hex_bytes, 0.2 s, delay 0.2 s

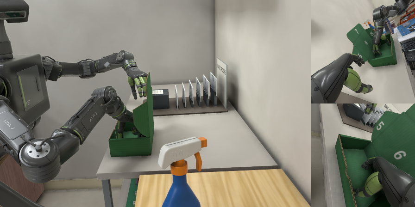R -119 433 968, -1 100 0, 73 1 68, 73, tips 15 3 124, 24 90 126, 6 91 125, -10 40 66, -22 39 59. L -97 327 1210, 15 94 -29, -44 33 84, 72, tips 15 -3 125, 24 -91 125, 6 -90 125, -10 -41 66, -21 -40 59. Base. Camera 1272, -2 29 96, 100 7 0

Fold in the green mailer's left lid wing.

8057F98788008008003D48008008008008008008008008008008008008008008008078017FB8008008003E4800800800800800800800800800800800800800800800800800800
